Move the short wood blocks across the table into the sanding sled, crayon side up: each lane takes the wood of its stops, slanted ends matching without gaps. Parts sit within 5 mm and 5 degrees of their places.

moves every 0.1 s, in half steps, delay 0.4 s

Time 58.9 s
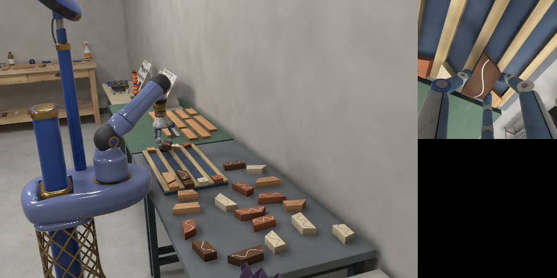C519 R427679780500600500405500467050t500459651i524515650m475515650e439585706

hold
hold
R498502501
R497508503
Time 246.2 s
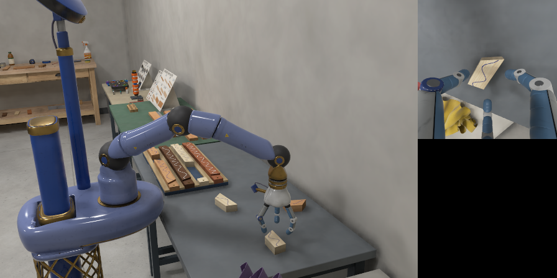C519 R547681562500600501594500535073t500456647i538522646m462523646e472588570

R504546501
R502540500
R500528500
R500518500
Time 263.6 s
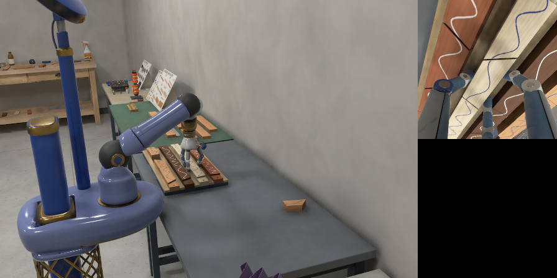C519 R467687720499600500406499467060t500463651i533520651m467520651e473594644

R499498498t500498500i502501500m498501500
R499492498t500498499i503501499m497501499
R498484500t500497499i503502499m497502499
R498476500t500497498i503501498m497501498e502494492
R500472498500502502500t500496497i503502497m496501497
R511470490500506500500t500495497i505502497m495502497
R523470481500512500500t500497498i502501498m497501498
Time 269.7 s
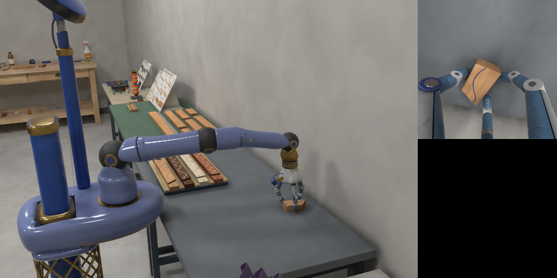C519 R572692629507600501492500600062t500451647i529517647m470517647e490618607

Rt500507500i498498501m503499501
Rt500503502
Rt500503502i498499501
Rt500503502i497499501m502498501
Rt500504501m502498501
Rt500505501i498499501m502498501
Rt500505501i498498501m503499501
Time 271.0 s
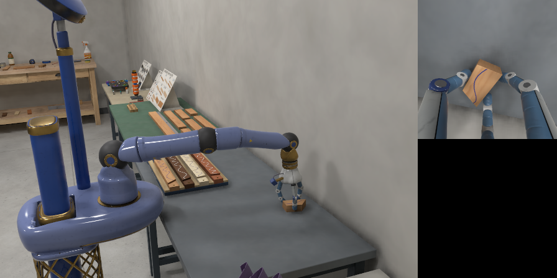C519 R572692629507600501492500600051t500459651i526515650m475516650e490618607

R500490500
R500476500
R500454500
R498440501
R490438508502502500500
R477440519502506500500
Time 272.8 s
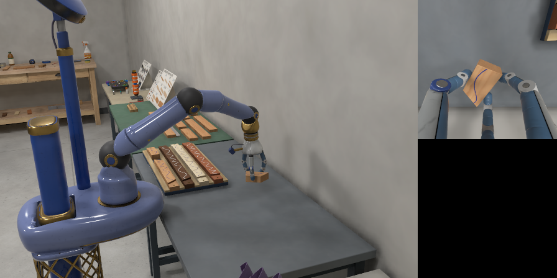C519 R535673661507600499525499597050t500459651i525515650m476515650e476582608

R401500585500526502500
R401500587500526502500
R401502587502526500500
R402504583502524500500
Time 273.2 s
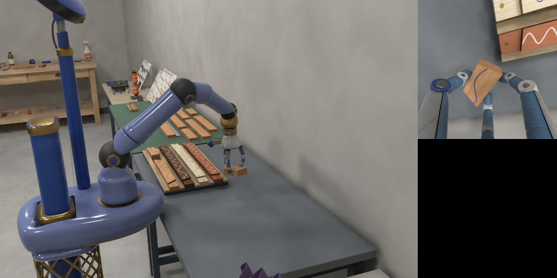C519 R514673680506600498543500590050t500459651i525515650m476515650e470575618

R402504583500524500500
R404504584500526500500e472512563
R401504585500526500500
R402504583500524500500
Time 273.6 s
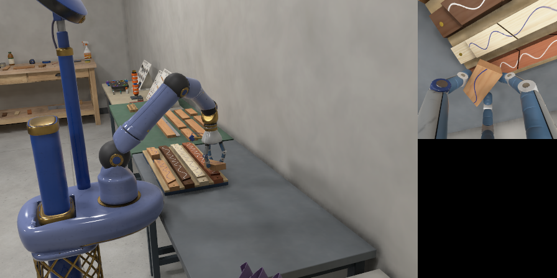C519 R495673696505600497558500581050t500459651i525515650m476515650e463572631

R404506584500524500500
R404506584502526500500
R401504585502526500500
R402504583500524500500
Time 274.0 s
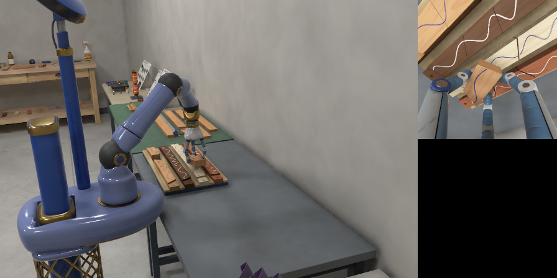C519 R471674716504600495574500567050t500459651i525515650m476515650e457574646

R402504583500524500500
R404504582500524498500
R415502572502522499500
R430500559502518499500
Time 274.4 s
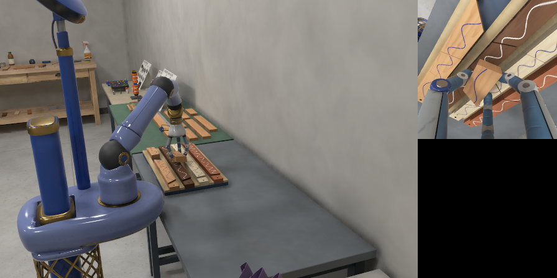C519 R450676734503600494586501552050t500459651i525515650m476515650e447580661

R453500542502512500500
R471500526500508500500
R487500511
hold
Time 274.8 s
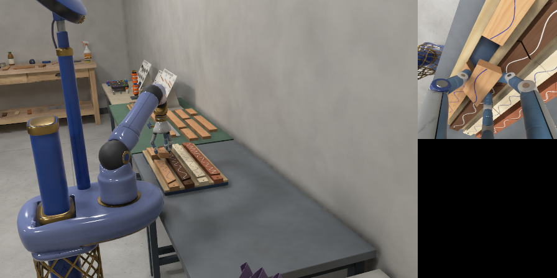C519 R430676751502600493593500536050t500459651i525515650m476515650e434591675

hold
R500498498502500500500
hold
hold
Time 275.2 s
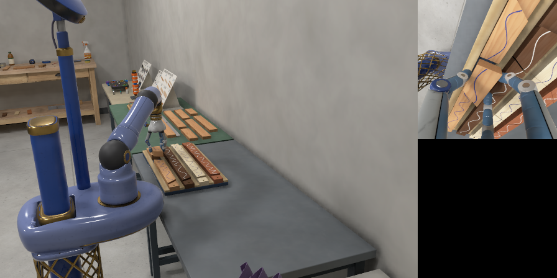C519 R425677756502600492595500531050t500459651i525515650m476515650e427597681

R505506497500500502500
R509514496501500504500e519506496
R507520496
R503524497
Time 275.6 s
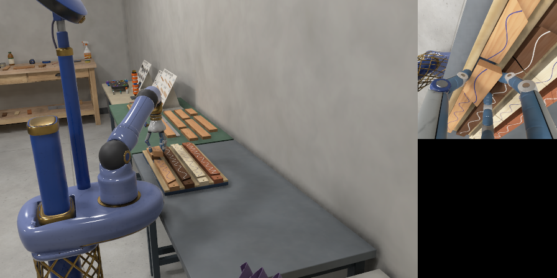C519 R425676755502600493595500531050t500459651i525515650m476515650e428596680

R498522500
R498518501
R496512499
R494508499
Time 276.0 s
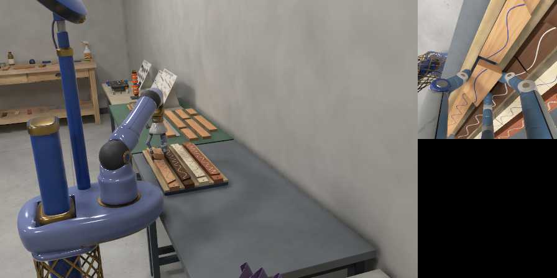C519 R426680755500600493595502531050t500459651i525515650m476515650e430597680

hold
hold
hold
hold
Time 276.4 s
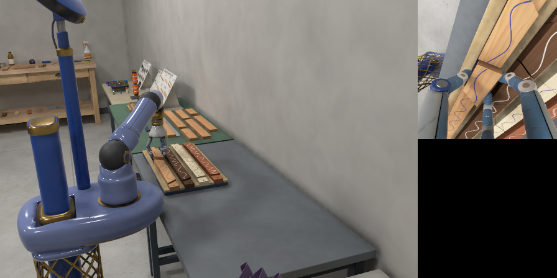C519 R425684755500600493595502531050t500459651i525515650m476515650e430599680

hold
R499498498
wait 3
R500500500
R500502500498498501500
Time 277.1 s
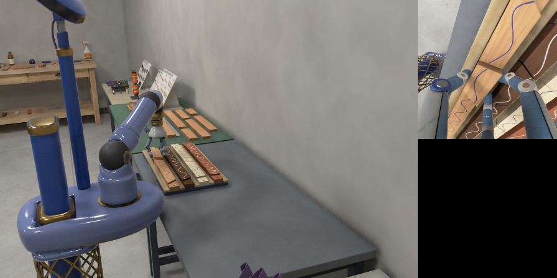C519 R425684755500600493595502531050t500459651i525515650m476515650e430599680

R500508500
R500514500500500500500
R500516500
R500512500
R500508500
hold
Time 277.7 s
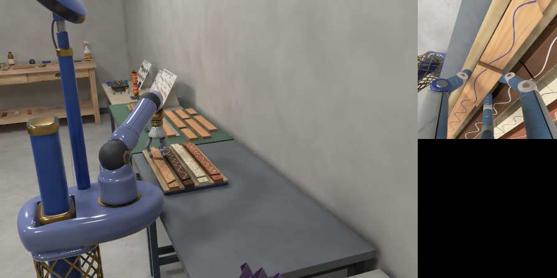C519 R425684754500600493595503532050t500459651i525515650m476515650e430600681

hold
Rt500504500i499498500m501498500
Rt500501500i500499500m500499500
Rt500499500i501500500m499500500
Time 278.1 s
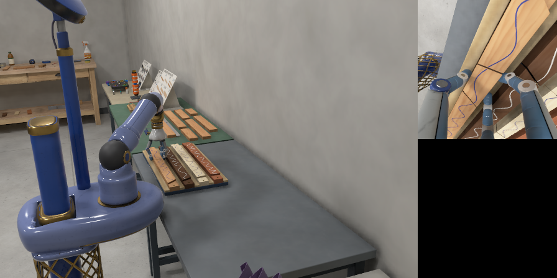C519 R425688755500600493595502532050t500459651i525515650m476515650e430601681

R500498498t500499500i501501500m499501500
R499490498t500498500i502501500m498501500
R498478500t500498499i503501499m497501499
R498464500t500497499i505503499m495502499
R499452498t500499497i507503498m492504498
R499436487t500497497i509505498m490505498
R498422475t500497497i509504498m490504498
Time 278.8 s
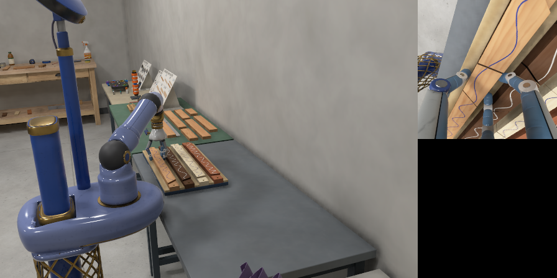C519 R425687754500600493595502532053t500457651i526516650m475517650e430600681

R496416458t500500499i506503499m494502499
R493416443t500502499m497501499e515422448
R493424437t500503500
R495436437
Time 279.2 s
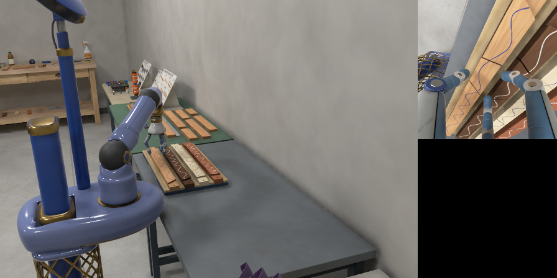C519 R424677753500600493595502532065t500455648i533519648m467520648e430595679

R494454449t500501500
R496470466i499500500m501500500
R498486483
hold
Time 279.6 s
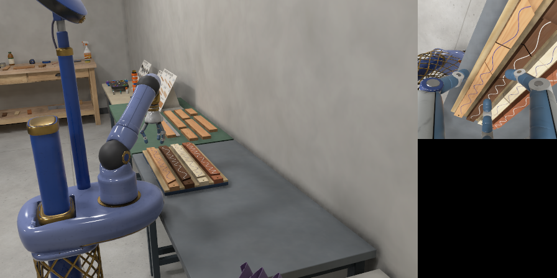C519 R423660743500600494595502532073t500455647i539522647m462522647e432578668

hold
hold
hold
hold
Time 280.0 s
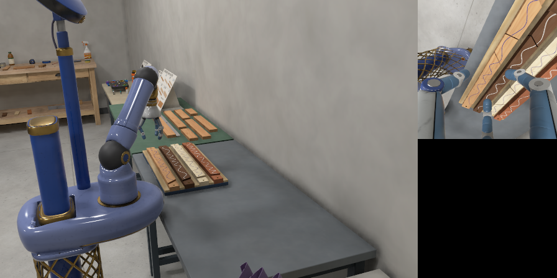C519 R422653735500600494595502532073t500456647i538522647m462522647e432570660

hold
hold
hold
hold
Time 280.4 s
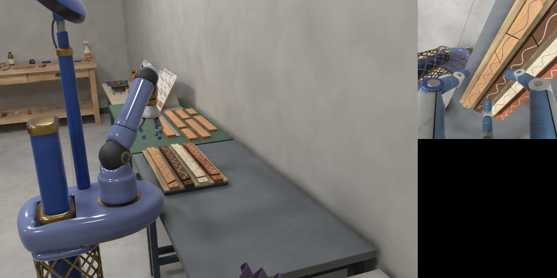C519 R422653735500600493595502532072t500456647i538522647m462522647e432570661

hold
hold
hold
hold
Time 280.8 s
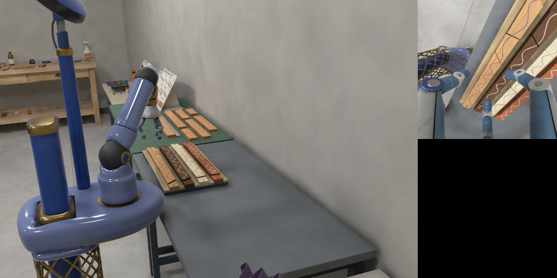C519 R422653735500600493595502532072t500456647i538522647m462522647e432570661

hold
hold
hold
hold
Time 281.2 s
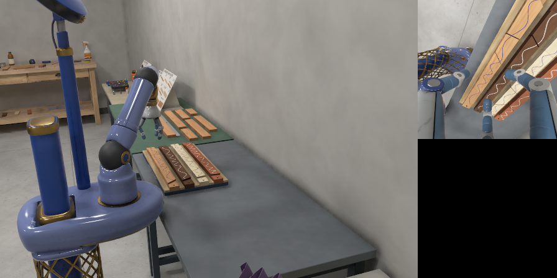C519 R422653735500600493595502532072t500456647i538522647m462522647e432570661

done
